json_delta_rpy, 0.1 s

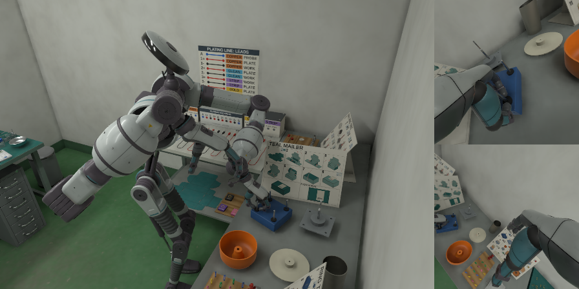R 348 -579 574, 1 0 -100, 100 0 1, 119, tips 21 -14 152, 30 130 154, 6 130 155. L 502 -177 58, 0 0 -100, -97 26 0, 9, tips 25 -37 134, 27 -76 136, 9 -55 78. Base. Camera 460 -1360 1127, -11 86 -51, 99 11 -3

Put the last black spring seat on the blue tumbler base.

{"left": {"grip": 0.00}}
